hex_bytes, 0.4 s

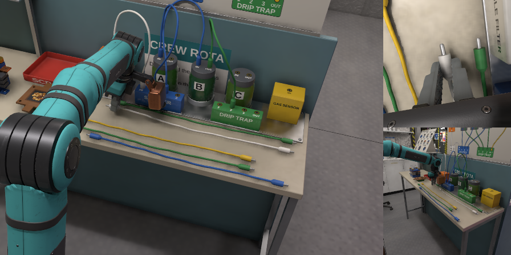R -186 827 1008, -20 98 5, 24 0 97, 14. Camera 860, 5 67 74, 100 -7 0

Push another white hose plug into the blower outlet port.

AA361C5B180E43B4CFFF6
